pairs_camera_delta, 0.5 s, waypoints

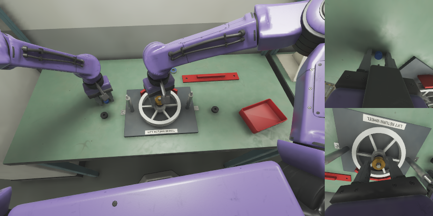R -11 -34 595, 0 48 88, -91 36 -20, 50. L -253 -36 686, 0 49 87, 90 -38 21, 40. Base. Head -9 61. Camera 597, 0 -48 -87

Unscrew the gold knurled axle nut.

R: position x=+0 y=+0 z=+0 rotation rx=+0.1 ry=+37.4 rz=+68.2 | L: position x=+0 y=+0 z=+0 | base forward=+0 left=+0 turn_left=+0.0
